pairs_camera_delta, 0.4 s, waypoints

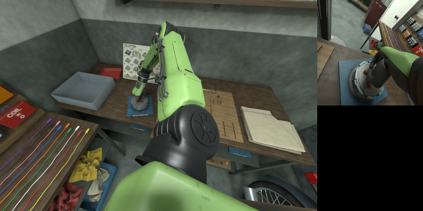R -123 -42 752, 1 58 81, -58 67 -47, 1, tips 17 35 107, 19 56 108, 6 45 63, -10 43 56. Base. Head -66 52. Camera 661, 0 -61 -79

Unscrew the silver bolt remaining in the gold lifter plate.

position x=+0 y=+0 z=+1 rotation rx=-0.1 ry=+0.0 rz=+0.1 grip=+8 thumb thumb_x=+0 thumb_y=-4 thumb_z=+0 index index_x=-1 index_y=+8 index_z=+0 middle middle_x=+0 middle_y=+0 middle_z=+6 ring ring_x=+0 ring_y=-3 ring_z=+6 | base forward=+0 left=+0 turn_left=+0.0
